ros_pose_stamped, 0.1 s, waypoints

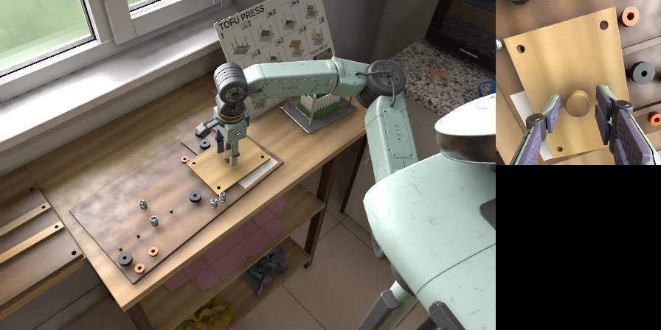R 649 224 54, 8 2 -100, 100 6 8, 44. Base. Camera -40 484 864, 59 -27 -76, -41 -91 1
pose: {position: {x: 0.6486, y: 0.2237, z: 0.0541}, orientation: {x: 0.685, y: 0.727, z: 0.034, w: 0.020}}
gripper: {position: 0.0436}
base: {forward: 0.0000, left: 0.0000, turn_left: 0.000}

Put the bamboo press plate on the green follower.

pose: {position: {x: 0.6482, y: 0.2236, z: 0.0548}, orientation: {x: 0.685, y: 0.727, z: 0.034, w: 0.020}}
gripper: {position: 0.0226}
base: {forward: 0.0001, left: -0.0005, turn_left: 0.000}
